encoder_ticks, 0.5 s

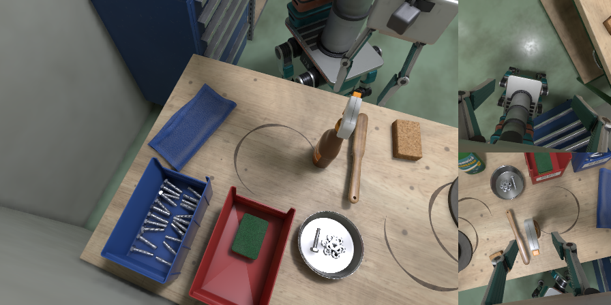R joints -29 135 29 79 146 -98 -89, 592 -537 280, 16 -19 -97, -74 -67 1, 70. L joints 116 6 -85 92 -105 118 -131, 419 -38 250, 0 0 -100, 0 -100 0, 144. Torso joints 293. Camera 783 -879 709, -37 13 -92, 40 91 -3
1714,3586,2379,2950,3708,936,1035,70,3368,2112,1083,3100,855,3394,562,144,293

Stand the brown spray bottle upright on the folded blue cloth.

1706,3586,2389,2948,3700,941,1044,70,3369,2112,1084,3100,856,3395,562,144,293
